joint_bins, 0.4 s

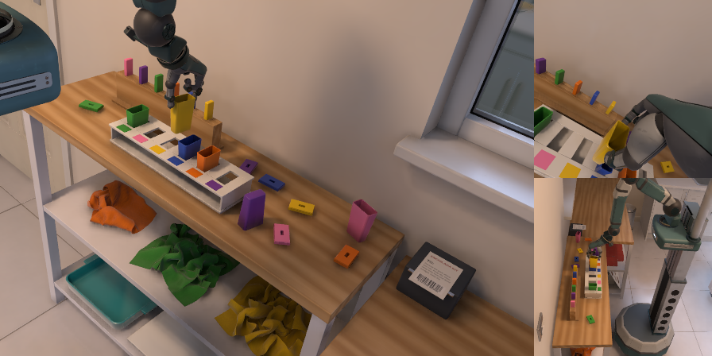R joints -6 52 125 -35 14, 521 75 194, 2 15 -99, 100 -9 0, 33, tips 14 13 124, 15 77 125, 7 44 65. Torso joints 936. Camera -194 -680 737, 67 46 -58, 64 -75 15

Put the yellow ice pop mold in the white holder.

117 155 109 121 127 47 128 128 128 128 128 128 128 128 128 128
